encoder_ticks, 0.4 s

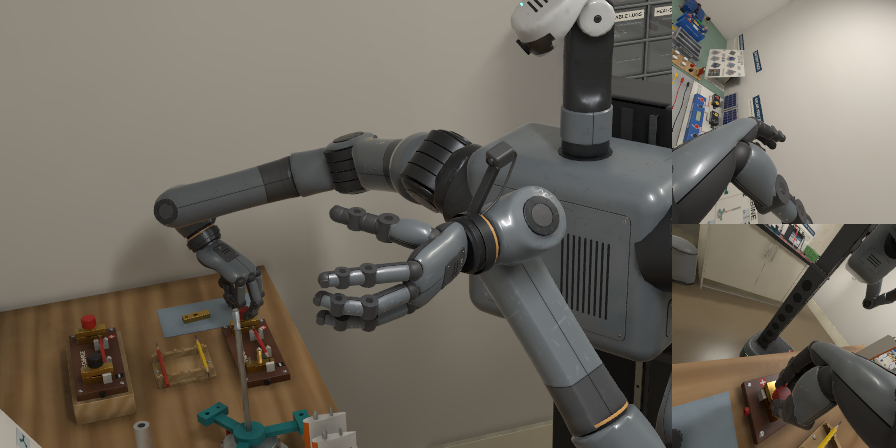R joints -44 65 34 63 99 -108 -150, 39 -695 841, 0 -1 -100, -12 99 -1, 14, tips 17 31 123, 25 59 124, 6 62 124, -13 41 62. L joints 41 14 -33 134 -12 -80 143, 527 -11 1339, 59 -79 17, -81 -55 23, 96, tips 17 13 122, 29 -106 123, 6 -107 125, -18 -107 121. Torso joints 669. Base. Camera 1267 659 1819, -68 -61 -41, -65 76 -6
1549,2784,2440,2765,3170,819,344,14,17,31,123,25,59,124,6,62,124,-13,41,62,2513,2212,1678,3576,1915,1138,3677,96,17,13,122,29,-106,123,6,-107,125,-18,-107,121,669,0,0,2048

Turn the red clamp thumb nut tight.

1461,2661,2606,2819,3295,993,804,0,21,63,109,24,42,117,6,46,116,-13,41,58,2512,2213,1678,3576,1915,1139,3677,96,17,13,122,29,-106,124,6,-107,125,-18,-107,121,669,0,0,2048
